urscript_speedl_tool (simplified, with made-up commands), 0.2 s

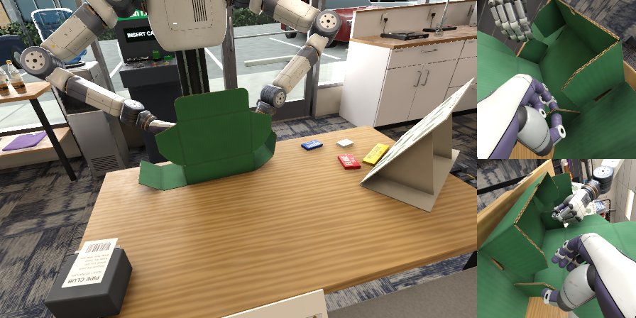R -235 441 781, 34 77 -55, 94 -23 27, 44, tips 15 17 125, 21 76 126, 4 77 125, -12 77 122, -28 79 109. L 5 482 821, 4 96 -27, 97 4 26, 0, tips 17 -39 105, 19 -53 107, 6 -45 63, -10 -43 56, -22 -42 51. Base. Camera 528, -4 53 85, 100 7 0

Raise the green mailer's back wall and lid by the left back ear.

right: speedl(in_tool([0.035, -0.003, 0.040, -0.10, -0.15, 0.04]), a=5)
right: rq_move(138)
right: set_thumb([0.000, 0.000, 0.000])
right: set_index([0.000, 0.000, 0.000])
right: set_middle([0.000, 0.000, 0.000])
right: set_ring([0.000, 0.000, 0.000])
right: set_little([0.000, 0.000, 0.000])
left: speedl(in_tool([0.000, 0.000, 0.000, 0.00, 0.00, 0.00]), a=5)
left: rq_move(255)
left: set_thumb([0.000, 0.000, 0.000])
left: set_index([0.000, 0.000, 0.000])
left: set_middle([0.000, 0.000, 0.000])
left: set_ring([0.000, 0.000, 0.000])
left: set_little([0.000, 0.000, 0.000])
set_base([0.000, 0.000, 0.00])
